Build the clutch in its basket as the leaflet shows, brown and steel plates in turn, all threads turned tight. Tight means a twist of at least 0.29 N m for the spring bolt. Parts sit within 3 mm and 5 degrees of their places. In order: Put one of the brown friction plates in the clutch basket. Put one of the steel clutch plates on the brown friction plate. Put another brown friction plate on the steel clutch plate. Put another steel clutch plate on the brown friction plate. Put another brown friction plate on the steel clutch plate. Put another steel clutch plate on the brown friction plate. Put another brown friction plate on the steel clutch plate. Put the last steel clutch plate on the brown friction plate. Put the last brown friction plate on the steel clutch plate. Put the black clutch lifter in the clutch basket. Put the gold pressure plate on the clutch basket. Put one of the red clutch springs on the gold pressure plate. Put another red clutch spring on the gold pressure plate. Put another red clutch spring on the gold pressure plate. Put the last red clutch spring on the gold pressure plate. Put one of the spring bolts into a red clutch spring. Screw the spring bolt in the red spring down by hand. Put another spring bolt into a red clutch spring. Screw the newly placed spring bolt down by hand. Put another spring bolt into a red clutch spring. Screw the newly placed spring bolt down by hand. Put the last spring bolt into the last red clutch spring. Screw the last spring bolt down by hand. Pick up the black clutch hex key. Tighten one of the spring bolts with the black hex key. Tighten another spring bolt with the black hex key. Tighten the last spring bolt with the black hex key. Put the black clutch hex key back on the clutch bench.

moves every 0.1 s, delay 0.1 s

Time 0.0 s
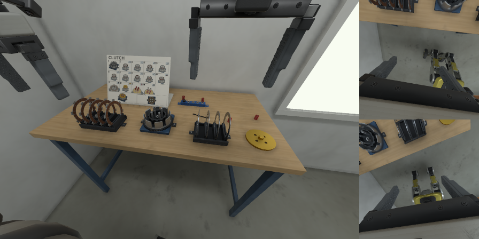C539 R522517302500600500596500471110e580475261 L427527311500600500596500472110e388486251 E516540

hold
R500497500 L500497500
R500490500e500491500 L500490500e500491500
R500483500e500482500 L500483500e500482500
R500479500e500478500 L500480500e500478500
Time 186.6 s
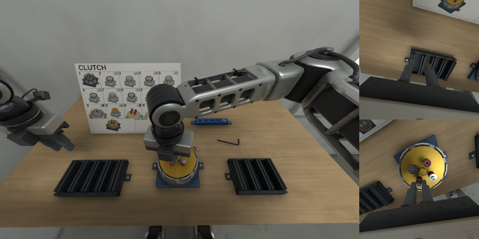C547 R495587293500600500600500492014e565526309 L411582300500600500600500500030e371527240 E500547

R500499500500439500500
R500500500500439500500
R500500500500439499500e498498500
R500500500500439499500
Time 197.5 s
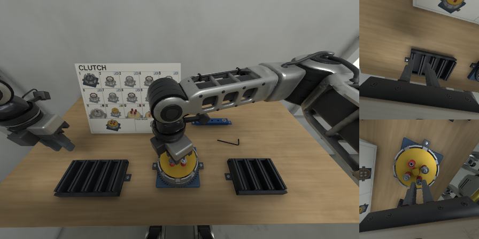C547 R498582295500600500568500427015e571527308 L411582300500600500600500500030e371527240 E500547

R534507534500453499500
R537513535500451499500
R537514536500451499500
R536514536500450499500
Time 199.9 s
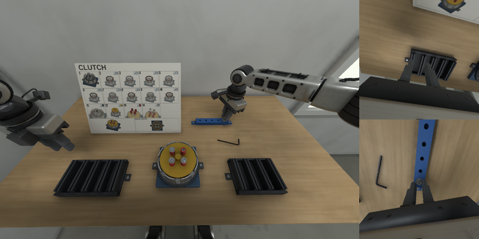C547 R557604353500600500465500594015e598535296 L411582300500600500600500500030e371527240 E500547

hold
hold
hold
R500499500
R500494500e501493500
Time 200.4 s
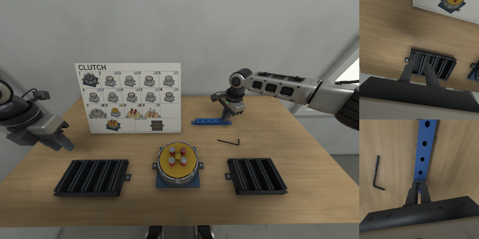C547 R556606353500600500464500593008e598536296 L411582300500600500600500500030e371527240 E500547

R499486499500499500500
R490479490500483500500
R477475478500462500500
R468477469500450500500
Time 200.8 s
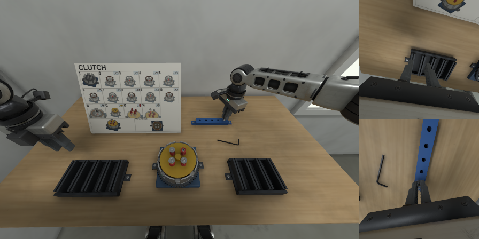C547 R555601351500600500456500590008e599533296 L411582300500600500600500500030e371527240 E500547

R463483464500447500500e498490502
R461487463500446500500e495491504
R461487462499446500500e490493507
R462487462499447500500e488495508
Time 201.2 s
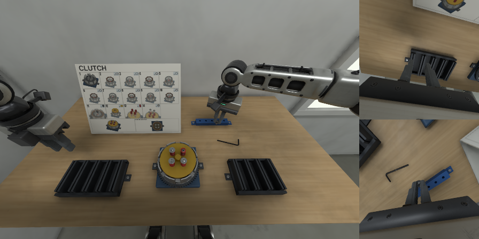C547 R540593337500600501406499534008e599529296 L411582300500600500600500500030e371527240 E500547

R461487463500447500500e485493510
R461487462500447500500
R461487462499447500500
R461487462499447500500
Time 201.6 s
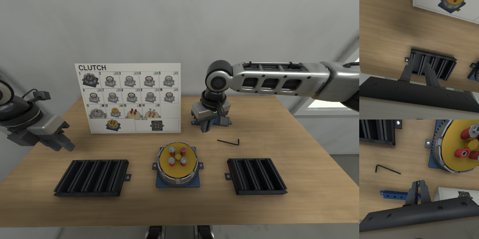C547 R523587321500600501410500456008e592526300 L411582300500600500600500500030e371527240 E500547

R462487463500448500500
R468493469500459500500e470495511
R476501477499473500500e477498508 Le500500500
R487505487499486500500
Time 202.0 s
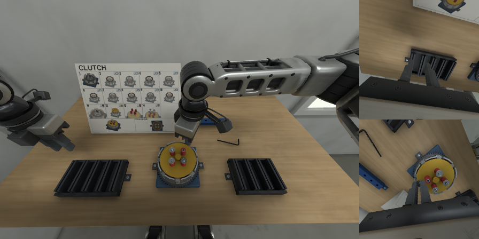C547 R507583304500600500466500406008e577525306 L411583300500600500600500500030e371528240 E500547

hold
R499499500
R500500500500500501500
hold
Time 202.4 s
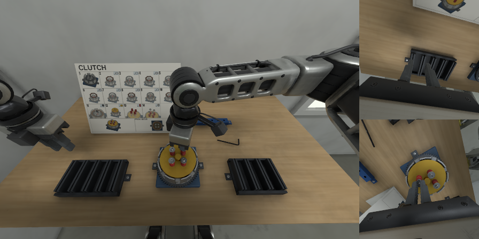C547 R504583302500600500473500404008e576525306 L411582300500600500600500500030e371527240 E500547

hold
R500501500
R500502500
R500504501
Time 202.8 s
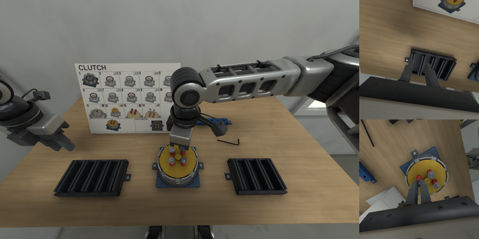C547 R504584302499600500474499403008e576525306 L411582300500600500600500500030e371527240 E500547

R500506500
R500505500
hold
hold
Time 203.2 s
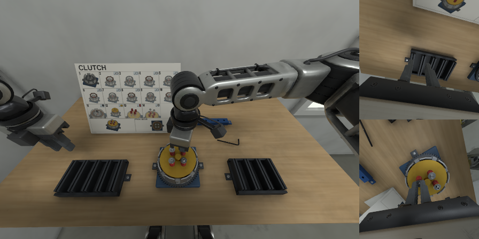C547 R504586302499600500474499404008e576526306 L411582300500600500600500500030e371527240 E500547

R500502500
R500504500500504500500
R500504500500524500500
R500502500500546500500
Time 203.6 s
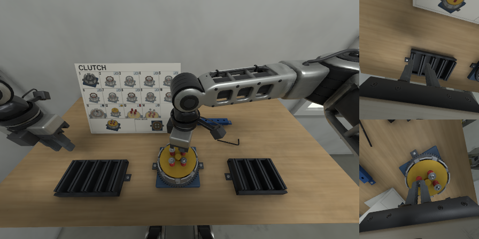C547 R504587302499600500468500405008e576527306 L411582300500600500600500500030e371527240 E500547

R500501500500556500500e499500501
R500501500500558500500
R500501500500559500500
R500501500500559500500
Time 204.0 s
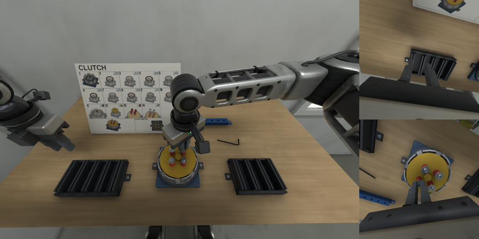C547 R504587302500600500414500449008e576527306 L411582300500600500600500500030e371527240 E500547

R500501500500558500500e499499501
R500501500500558500500
R500501500500559500500
R500501500500559500500
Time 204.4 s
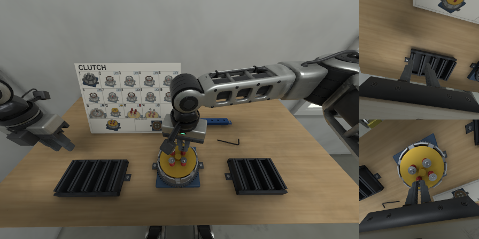C547 R504587302500600500409500542008e576527307 L411581300500600500600500500030e371527240 E500547

R500501500500559501500
R499501500500558501500
R499501500500558500500e499499501
R499501500500559500500 Le500499500
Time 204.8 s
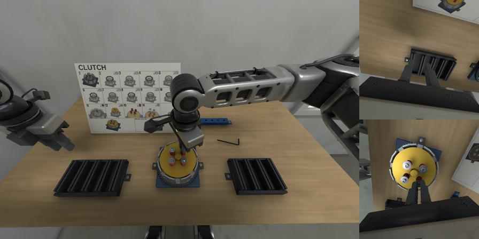C547 R504587302500600500463500593008e576529306 L411581300500600500600500500030e371527240 E500547

R500501500500559500500
R500501500500558501500
R499501500500558501500
R499501500500559500500
